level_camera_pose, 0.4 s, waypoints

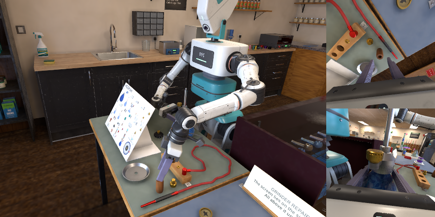R 158 586 1115, 73 14 -67, -68 0 -74, 85. L 12 587 671, -31 95 2, -5 0 -100, 50. Base. Camera 687, 1 42 91, 100 -3 0
R540647529573514433432500426085 L503647418469595502495500400050 B500500500

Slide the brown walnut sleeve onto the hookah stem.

R540647529573514433432500426081 L503661418469595501495500400050
